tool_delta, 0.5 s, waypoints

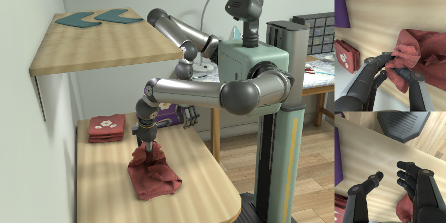R 45 652 1314, -1 100 0, 63 1 -78, 30, tips 0 -25 145, 23 23 147, 0 23 146, -23 22 147. L -116 648 1123, -11 87 48, 26 49 -83, 0, tips 0 8 144, 23 9 142, 0 -10 148, -23 5 143. Base. Camera 750, -2 41 91, 100 5 0

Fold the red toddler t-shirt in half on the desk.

R500500500500500500501t500500500i500500500m500500500r500500499 L501532490517501500499t500481489i500501499m500516493r500506497
